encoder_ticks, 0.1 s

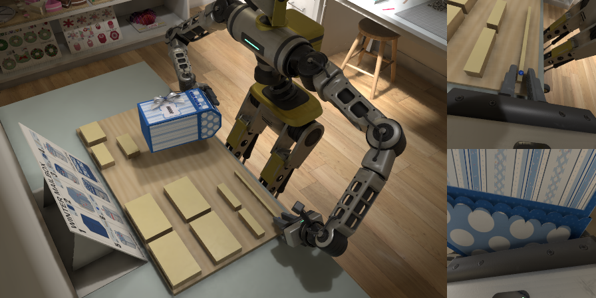R joints 26 50 -67 129 -45 9 -25, 296 32 140, 19 98 1, 38 -7 -92, 105. L joints 59 87 -96 75 -26 83 -128, 301 424 38, -2 -84 -54, -100 2 0, 19. Torso joints 380. Base. Camera 854 924 1018, -41 -59 -70, -83 56 2
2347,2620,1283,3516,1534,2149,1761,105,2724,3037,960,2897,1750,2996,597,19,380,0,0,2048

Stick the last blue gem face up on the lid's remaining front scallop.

2347,2620,1283,3516,1534,2149,1760,70,2775,3124,1026,3089,1512,2884,794,19,380,0,0,2048
